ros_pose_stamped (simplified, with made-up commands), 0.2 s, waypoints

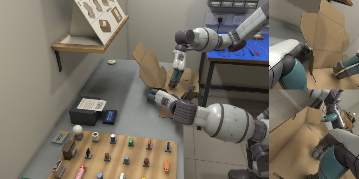R 592 -49 824, 24 2 -97, 5 100 3, 50, tips 20 22 153, 28 92 154, 6 94 154. L 613 108 827, -20 -84 -50, -97 25 -4, 119, tips 21 33 140, 30 -150 140, 6 -150 141. Base. Camera 625 1035 1467, 14 -82 -55, -99 -17 -1
right_pose: {position: {x: 0.5924, y: -0.0490, z: 0.8242}, orientation: {x: 0.025, y: 0.992, z: 0.012, w: 0.122}}
right_gripper: {position: 0.0501}
right_thumb: {thumb_x: 0.0196, thumb_y: 0.0223, thumb_z: 0.1529}
right_index: {index_x: 0.0284, index_y: 0.0920, index_z: 0.1543}
right_middle: {middle_x: 0.0057, middle_y: 0.0937, middle_z: 0.1541}
left_pose: {position: {x: 0.6126, y: 0.1081, z: 0.8265}, orientation: {x: 0.524, y: -0.690, z: 0.320, w: 0.385}}
left_gripper: {position: 0.1190}
left_thumb: {thumb_x: 0.0205, thumb_y: 0.0334, thumb_z: 0.1403}
left_index: {index_x: 0.0298, index_y: -0.1496, index_z: 0.1396}
left_middle: {middle_x: 0.0056, middle_y: -0.1500, middle_z: 0.1409}
base: {forward: 0.0000, left: 0.0000, turn_left: 0.000}

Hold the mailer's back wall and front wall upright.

right_pose: {position: {x: 0.5921, y: -0.0493, z: 0.8095}, orientation: {x: 0.021, y: 0.993, z: 0.016, w: 0.117}}
right_gripper: {position: 0.0507}
right_thumb: {thumb_x: 0.0216, thumb_y: 0.0224, thumb_z: 0.1534}
right_index: {index_x: 0.0298, index_y: 0.0931, index_z: 0.1544}
right_middle: {middle_x: 0.0057, middle_y: 0.0938, middle_z: 0.1541}
left_pose: {position: {x: 0.6108, y: 0.0920, z: 0.8268}, orientation: {x: 0.489, y: -0.710, z: 0.310, w: 0.402}}
left_thumb: {thumb_x: 0.0206, thumb_y: 0.0340, thumb_z: 0.1399}
left_index: {index_x: 0.0297, index_y: -0.1497, index_z: 0.1396}
left_middle: {middle_x: 0.0057, middle_y: -0.1499, middle_z: 0.1405}
